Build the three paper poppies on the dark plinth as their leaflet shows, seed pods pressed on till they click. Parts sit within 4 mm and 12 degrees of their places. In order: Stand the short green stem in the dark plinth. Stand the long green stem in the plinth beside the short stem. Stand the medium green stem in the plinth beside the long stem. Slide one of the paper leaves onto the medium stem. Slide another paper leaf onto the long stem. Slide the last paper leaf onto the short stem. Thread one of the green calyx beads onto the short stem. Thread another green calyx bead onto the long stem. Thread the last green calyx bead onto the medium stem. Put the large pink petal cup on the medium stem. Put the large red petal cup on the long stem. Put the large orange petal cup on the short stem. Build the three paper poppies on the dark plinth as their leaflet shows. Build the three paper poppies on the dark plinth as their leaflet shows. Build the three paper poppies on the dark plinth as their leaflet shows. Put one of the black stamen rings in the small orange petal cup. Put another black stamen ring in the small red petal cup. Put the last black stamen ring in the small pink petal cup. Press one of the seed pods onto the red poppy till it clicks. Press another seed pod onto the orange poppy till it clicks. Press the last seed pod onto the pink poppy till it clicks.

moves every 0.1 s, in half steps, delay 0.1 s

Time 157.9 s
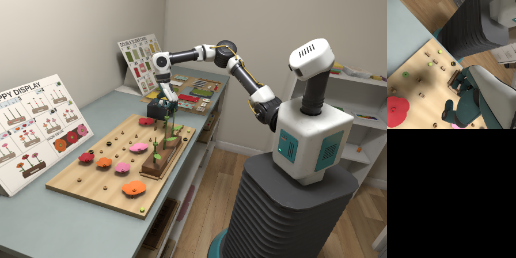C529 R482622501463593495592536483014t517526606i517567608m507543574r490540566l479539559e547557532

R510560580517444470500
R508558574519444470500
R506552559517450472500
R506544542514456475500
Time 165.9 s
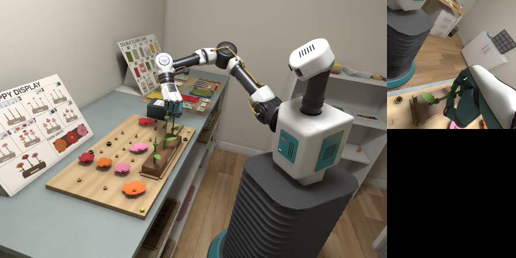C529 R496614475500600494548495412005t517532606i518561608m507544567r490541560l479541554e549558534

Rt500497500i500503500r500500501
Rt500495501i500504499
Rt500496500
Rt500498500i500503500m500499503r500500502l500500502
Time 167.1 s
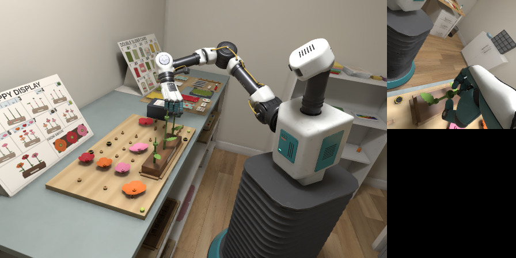C529 R496613475500600494548495412013t518527606i518567608m506544574r490541565l478540559e549557534

R502424499r500499501
R504428499
R504452499
hold
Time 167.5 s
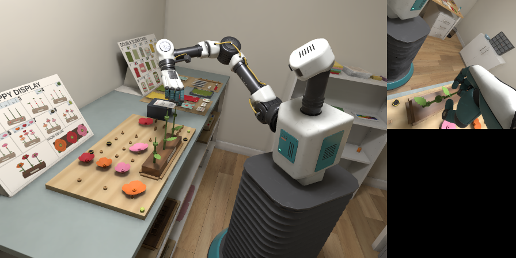C529 R496599475500600494548495412013t518527606i518567608m506544574r490540566l478539559e551551531

R502496499
hold
hold
Rt500498504i499504506m499500504
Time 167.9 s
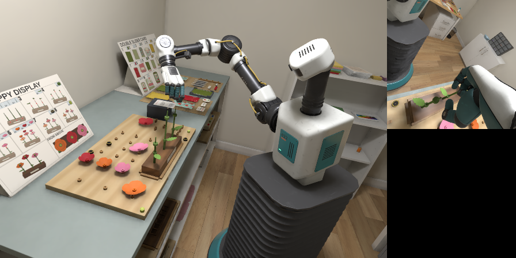C529 R496597475500600494548495412013t518527606i518567608m506544574r490540566l478539559e551550530

Rt500488513i500516515m499505522
Rt499473517i501530516m499528543
Rt499467512i506531509m499551543
Rt500475504i505518502m500550526
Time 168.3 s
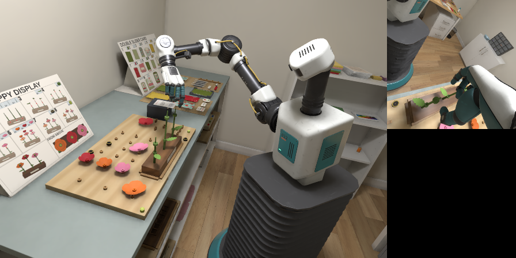C529 R496597475500600494548495412053t517508623i518592625m504559611r490540566l478539559e551550530

Rt498488499i505507499m502536507
Rt498495498i502502499m502517500
hold
hold
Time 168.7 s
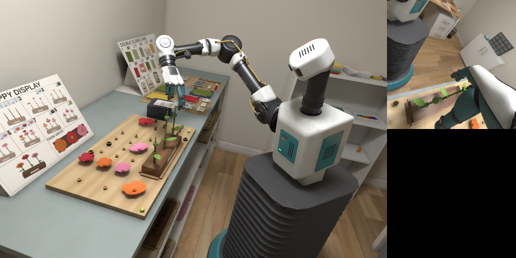C529 R496597475500600494548495412096t515489623i523603625m506605626r490540566l478539559e551550530

Rt500499500
hold
hold
R482510503501506498500t500505502i500501500m500498500
R460526507500512494500i500498500m500495500
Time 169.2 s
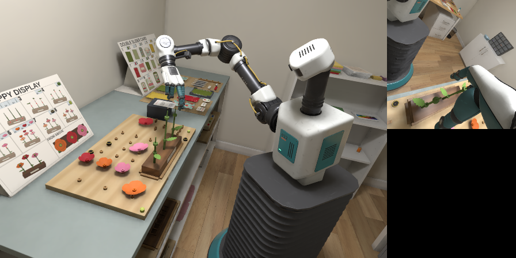C529 R496597475500600494548495412096t515487623i523601626m507606625r490540566l478539559e551550530

R435548504501518489500
R420562497501522489500t500504500i500498499m500495500
R418574482503524489500t500504501i500501500m500499500l501500500
R426580465503522489500t500512502i500496501m500495500r500500498l501500499
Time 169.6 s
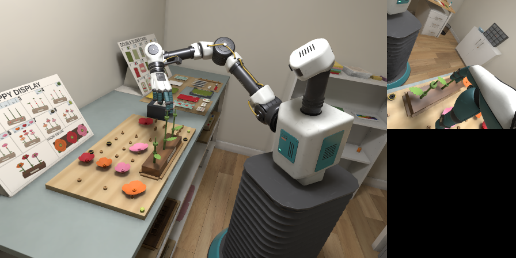C529 R483606475506600494537492407092t515493624i523599626m507601625r490540566l478539559e542553523

R433584452501520489500t500504501i500497500m500498500r500500499l501500500
R438586449497520490500t500509501i500494500m500495500r500500498l500500499
R446584455495518491500t500494499i500504499m500501500r500500501l500500501
R456578462496516493500i501503500
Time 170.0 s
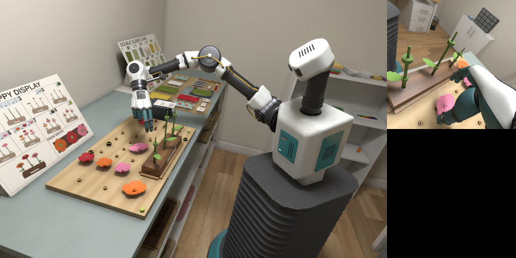C529 R468624467515599493522490403080t515501626i523595626m507597625r490540565l479539559e527560509

R472564475496512495500
R490546486497508497500t500498499
R498524494
hold
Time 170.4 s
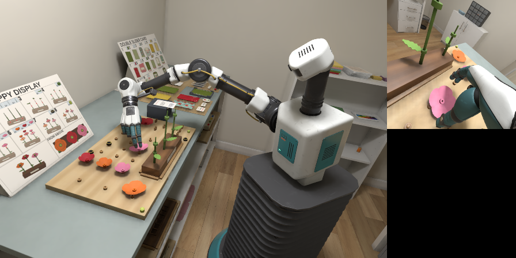C529 R461638461519598489513487402088t515495625i524598626m507598625r490540566l479539559e520570501

hold
hold
R504510501498502499500
R502522501
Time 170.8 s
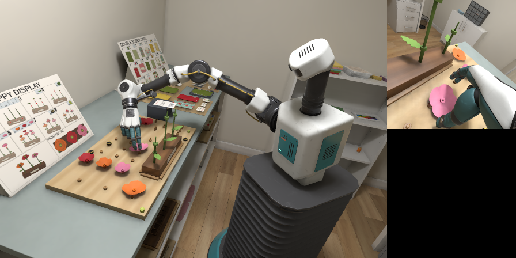C529 R461640461519598489512486402088t515495624i524598626m507598625r490540566l479539559e520571501

R503526503499502498500
R502516499
hold
hold
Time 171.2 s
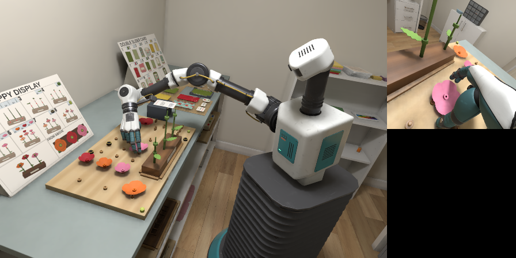C529 R461645461520597488511485402088t515495624i524598626m507598625r490540566l479539559e519574501

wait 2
Rt500505500i500497499m500495500
hold
Rt500505500i500497500m500495500
Rm500498500
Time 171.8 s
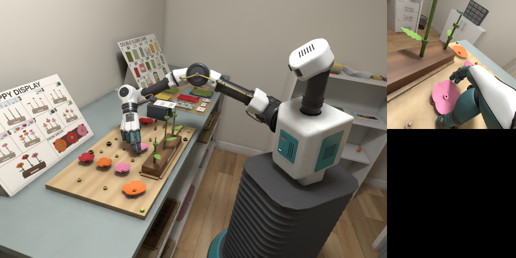C529 R461645461520597488511485402080t515499624i524595625m507595625r490540566l479539559e519574501

Rt500504500i500497500m500498500r500500498l500500498
Rt500502500i500499500r500501500l500499500
Rt500503500i500499500r500500498l500500499
Rt500504500i499498500m500497500l501500498
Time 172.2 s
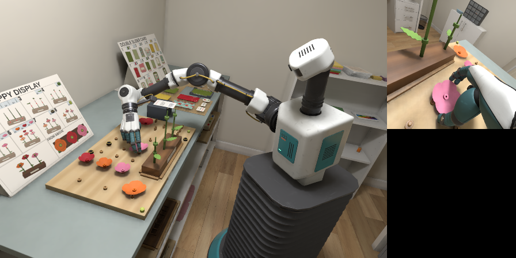C529 R461645461520597488511485402076t515502624i524593625m507593625r490540565l478539559e519574501

Rr500500497
Rt500503500
Rt500502500i500499500m500498500
Rt500501500m500499500
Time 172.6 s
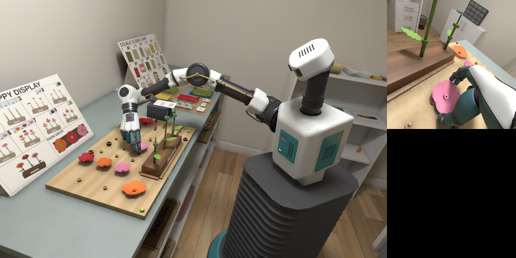C529 R461645461520597488511485402074t515503624i523593625m506592625r490540562l479539557e519574501

Rr500500501
R504492499l500500501
R504470501500502500500
R509440502502504501500r500500501l500500501
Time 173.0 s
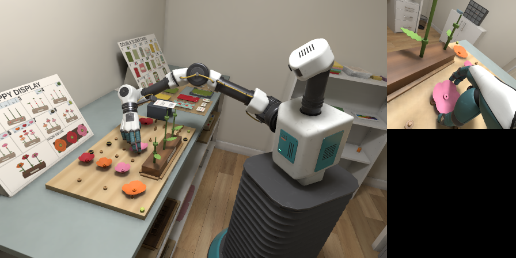C529 R461644461520597488511485402075t515502624i524592625m506592625r490540563l479539557e519574501

R522408511509514502500l500500501
R536390523513522503500r500500501
R548380532514528504500t499501500
R556382536514530506500
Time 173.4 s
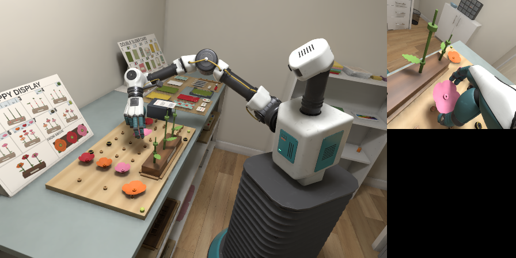C529 R466625465517598492500492400075t515502624i524592625m506592625r490540564l479539558e527562508

R562382537513530509500
R566388535511530509500t500501500
R572400534510530512500
R572418527508528514500
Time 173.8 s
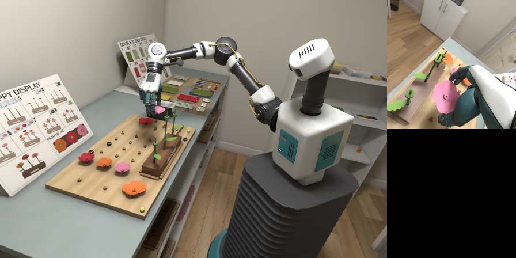C529 R478602473509600497478499403075t514502624i524592625m506592625r490540564l479539558e546552527

R559448519506524513500t501501500
R538476510503518510500
R517492501
hold
